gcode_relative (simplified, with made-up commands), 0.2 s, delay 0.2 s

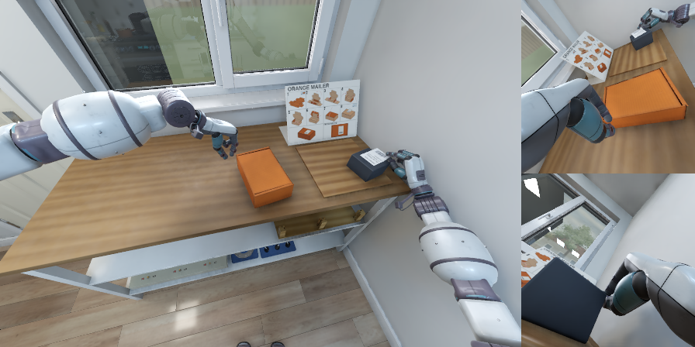R 750 -580 95, 95 15 -27, 27 6 96, 0, tips 23 47 153, 26 64 154, 9 55 81. L 686 128 166, 0 -1 -100, -66 75 -1, 0, tips 21 -44 153, 25 -72 155, 9 -54 93. Base. Head 0 48. Camera 172 0 621, 67 0 -74, 0 -100 0

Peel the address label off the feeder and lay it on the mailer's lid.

T1 M100 (thumb) -0.3 2.3 -0.5
T1 M100 (index) 0.0 -0.9 -0.4
